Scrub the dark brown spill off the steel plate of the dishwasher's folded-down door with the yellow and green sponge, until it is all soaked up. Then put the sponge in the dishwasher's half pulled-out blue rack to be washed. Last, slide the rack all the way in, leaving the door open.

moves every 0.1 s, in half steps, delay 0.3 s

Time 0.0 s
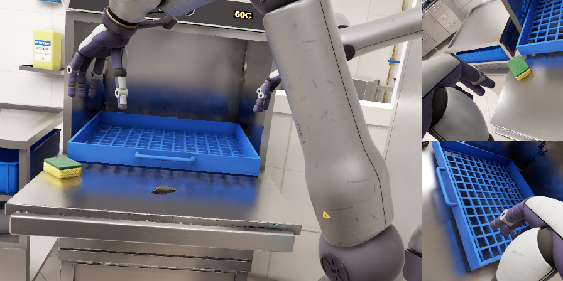C514 R551542523500600500427501568106t516488636i528615637m505616638r482616634 L450533456500600500573500432106t516512636i528385637m505384638r482384634

hold
R507498502500496500500 L494504511503496500500
R517492504501490501500 L483512526506488500500
R531486507503482506500 L470524548508476500500
R542482508503474506500 L458532567513466502500
R550478511504468507500 L453540579515460502500
R555476513504466507500 L450542585517458504500
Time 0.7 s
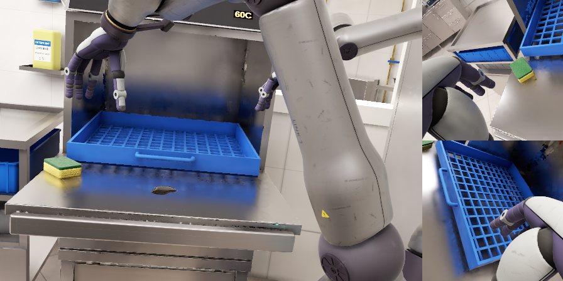C514 R554541523499600500424499565106t516488636i528615637m506616638r482616634 L448535460500600502578501437106t516512636i528385637m506384638r482384634

R555476513505466506500 L448542589517460504500
R552476513505466506500 L447546588517460504500
R543482510504472504500 L448550586515460505500
R532486506501478504500 L450554585515460505500
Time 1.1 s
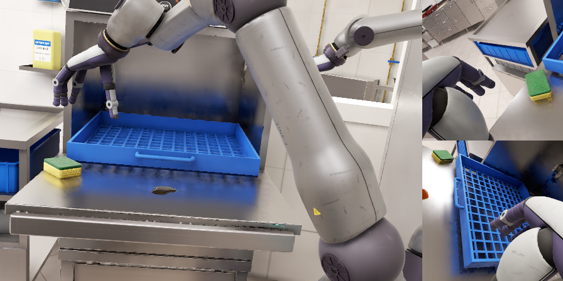C514 R564536526493600502411493545106t516488636i528615637m506616638r482616634 L437543478496599513592508462106t517512636i528385637m505384638r482384634

R518490505501486501500 L452560581517458504500
R508494503501494501500 L454568578520456504500
L459576571521452505500
L465580563521450505500
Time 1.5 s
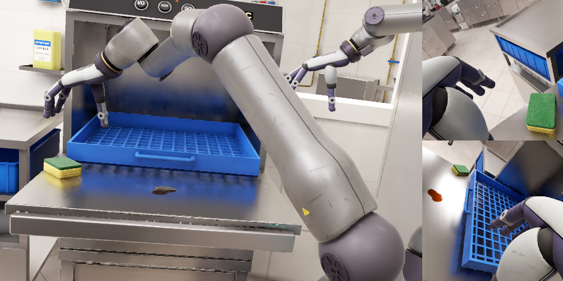C514 R573532528488599503404488527106t516488636i528615637m506616638r482616634 L426554496489597521599513492106t517512636i528385637m505384638r482384634

L473574548517456504500
L484558530514466504500
L491536516508480503500
L495516507
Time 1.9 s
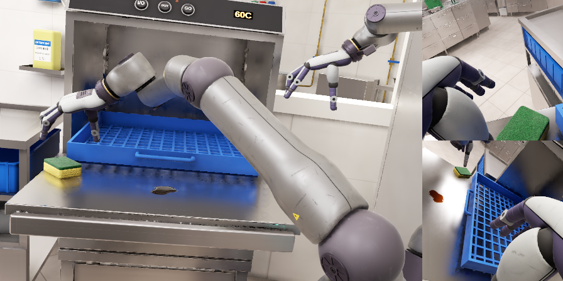C514 R573532528488599503404488526106t516488636i528615637m506616638r482616634 L418571511478593530595514528106t517512636i528385637m506384638r482384634

L499502501500498500500
hold
hold
L500502500m500501500r500501500
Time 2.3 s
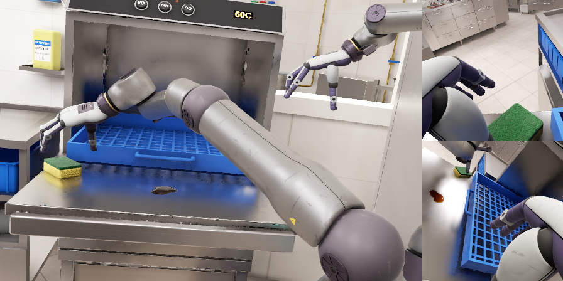C514 R573532528488599503404488526106t516488636i528615637m506616638r482616634 L415577514473591531590513541106t517512636i528385637m506384638r482384634

L497516500500498500500t500494501i499506501m500506500r501506500
L496532501500496500500t500489501i499511501m500512500r501512500
L496552501t500488501i499513500m500512500r501512500
L499562501t500488500i499511500m500512500r501512500
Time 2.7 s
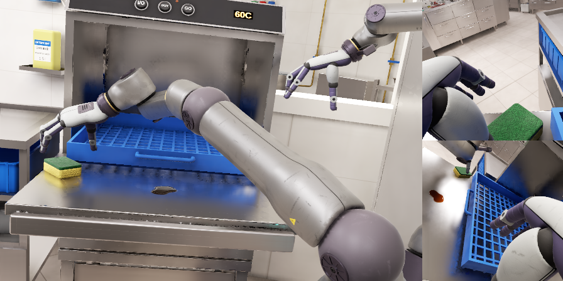C514 R573532528488599503404488526106t516488636i528615637m506616638r482616634 L416577514473591531590513541106t517512636i528385637m505385638r482385634

L497556500t500489500i499510500m500512500r501512500
L499542501t500489500i499511500m500512500r501512500
L500524500t500489500i499511500m500512500r501512500
Lt500490500i499511500m500512500r501512500
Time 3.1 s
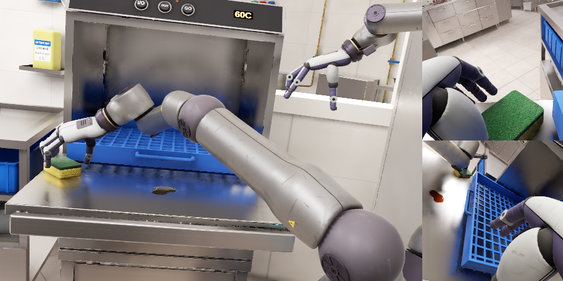C514 R573532528488599503404488526106t516488636i528615637m506616638r482616634 L415588514472591530590513542080t517497637i527401638m506400638r484400634

Lt500491500i499511500m500511500r501510500
L500502500500500500500t500490500i499511500m500506500r500505500
Lt500502499i499506499m500506499r500503500
Lt500496499m500504499r500504500
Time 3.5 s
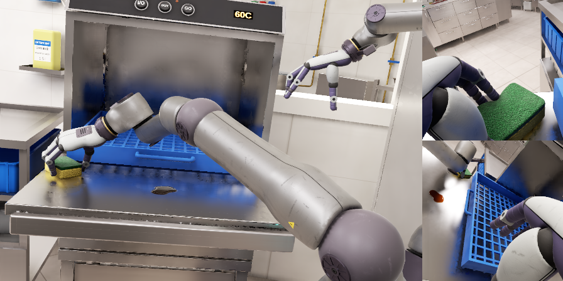C514 R573532528488599503404488526106t516488636i528615637m505616638r482616634 L415592514472591531590513543058t517486637i526411638m505414638r485415634

Lt501482497i499511498m500508498
Lt502468494i499518497m500511497r500503500
Lt502466492i498520496m500513496r500503500
Lt502471492i499519495m500513496r500505500
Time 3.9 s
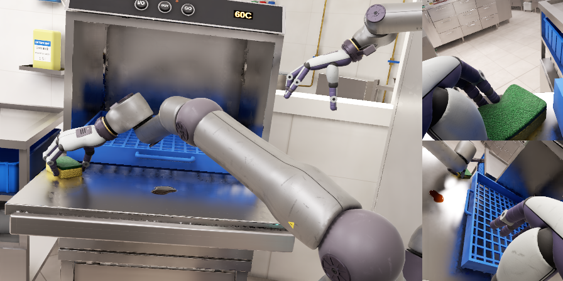C514 R573532528488599503404488526106t516488636i528615637m506616638r482616634 L415592514472591531589513543053t517486637i526415638m505418638r486421634

Lt501482496i499514497m500511498r501507500
L504496499500504500500t500492499i499508499m500508499r501507499
L513484496497510500500t500498501i500505500m500506500r501507499
L526470493496520498500t500498500i500504500r501506499
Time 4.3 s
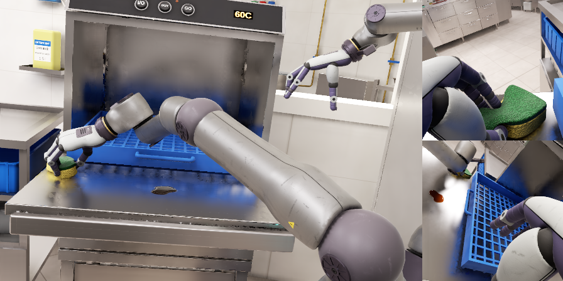C514 R573532528488599503404488526106t516488636i528615637m506616638r482616634 L415592514472591531589513543024t518466634i525426637m506425637r486424634

L544456490493530498500t500497500r501506499
L562456482492538497500t500496499i500504500
L578464479490542495500t500496499i500503500m500505499
L588474475490542495500r500503500
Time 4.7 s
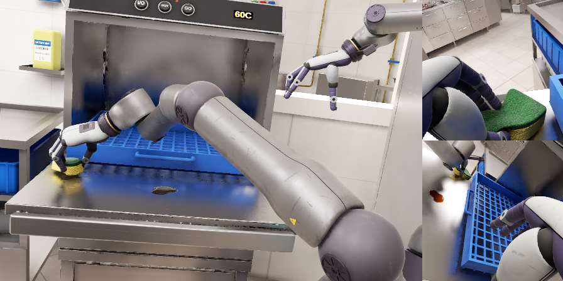C514 R573532528488599503404488526106t516488636i528615637m505616638r482616634 L419588513475592531594514532031t517474637i525426638m505426639r486429634

L593486476490540498500t500494499m500504499
L593494476492538497500i500503499
L593498476490538495500t499493499
L592500477490538495500t499493499i500502499
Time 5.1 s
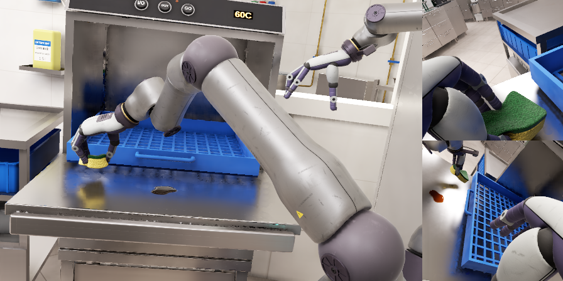C514 R573532528488599503404488526106t516488636i528615637m506616638r482616634 L437581509487594530599513502036t517479637i525425639m505427639r487431634

L592504477492540497500
L589506480492538497500
L583510479492538497500
L569510484492534497500t500493500
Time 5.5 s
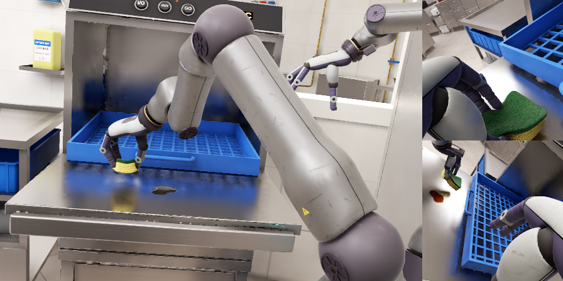C514 R573532528488599503404488526106t516488636i528615637m506616638r482616634 L458581503496596526596511474038t517480637i525425638m506427639r487432635

L550510487493526498500
L533506495496516498500
L514504498t500492499
L503502500499502499500
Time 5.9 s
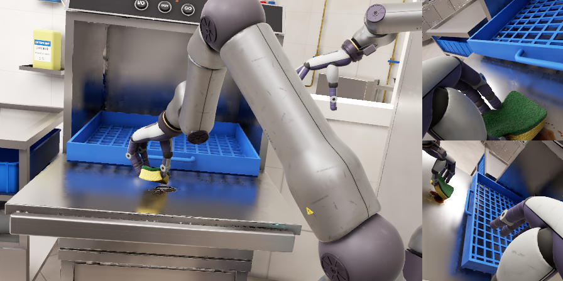C514 R573532528488599503404488526106t516488636i528615637m505616638r482616634 L475583499504598521586507449039t517482638i525424638m506427639r487432635

hold
hold
hold
hold
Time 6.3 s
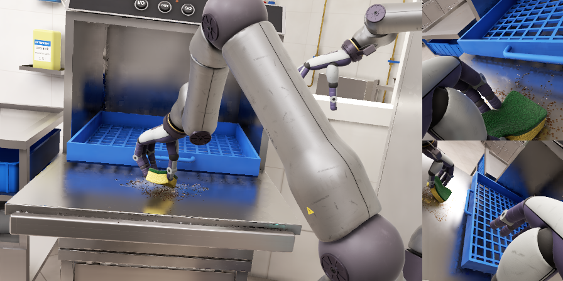C514 R573532528488599503404488526106t516488636i528615637m506616638r482616634 L478583498506598519583506445040t517482638i525424638m506427639r487432635

hold
hold
hold
hold
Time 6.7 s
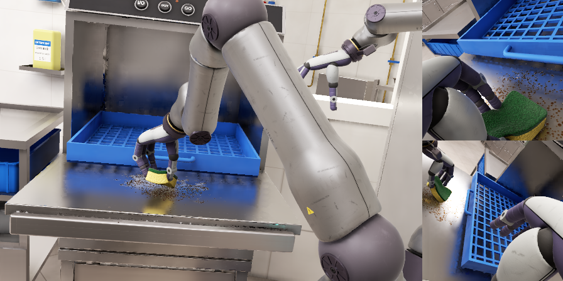C514 R573532528488599503404488526106t516488636i528615637m506616638r482616634 L478583498506598519583506445040t517482638i525424638m505427639r487432635

hold
hold
L497504494
L496512487
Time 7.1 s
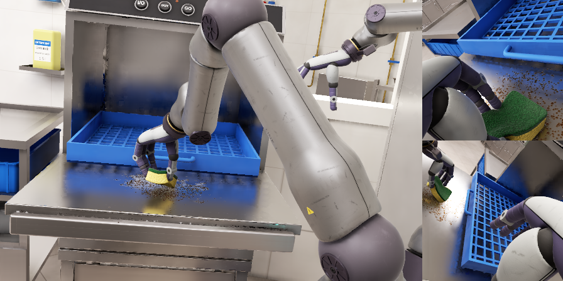C514 R573532528488599503404488526106t516488636i528615637m506616638r482616634 L478583498506598519583506445040t517482638i525424638m506427639r487432635

L494516481
L494518481
L493520480
L494520481
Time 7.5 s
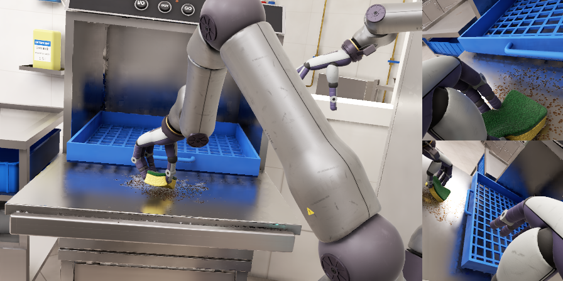C514 R573532528488599503404488526106t516488636i528615637m505616638r482616634 L477585497506598519583506445040t517482638i525424638m506427639r487432635

L495520483
L495518486
L496516487
L498514489
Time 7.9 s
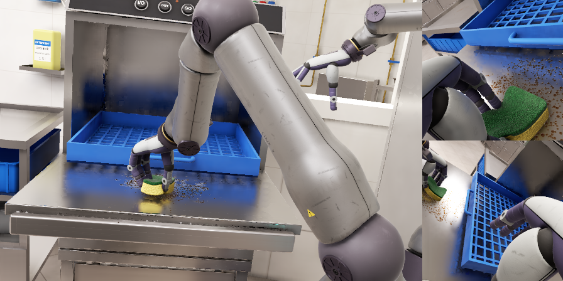C514 R573532528488599503404488526106t516488636i528615637m506616638r482616634 L476589493506598519583506445040t517482638i525424638m505427639r487432635

hold
hold
hold
L500506518
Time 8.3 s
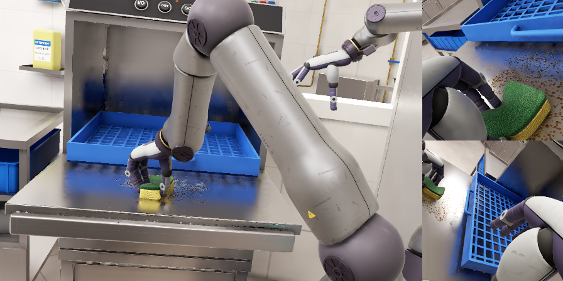C514 R573532528488599503404488526106t516488636i528615637m506616638r482616634 L475591490506598519583506445040t517482638i525423638m506427639r487432635

L501508540
L501508561
L503506572500498500500
L503508578
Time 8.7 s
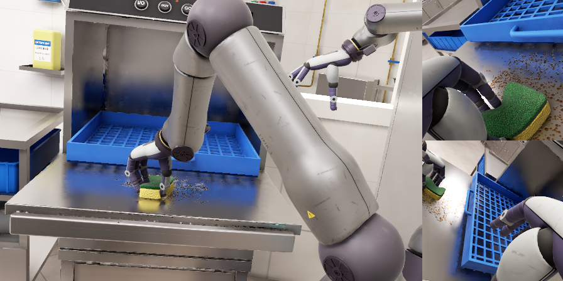C514 R573532528488599503404488526106t516488636i528615637m506616638r482616634 L475592493506598519583506445040t517482638i525424638m506428639r487432635

L503508578
L502506571
L502506562
L500506551
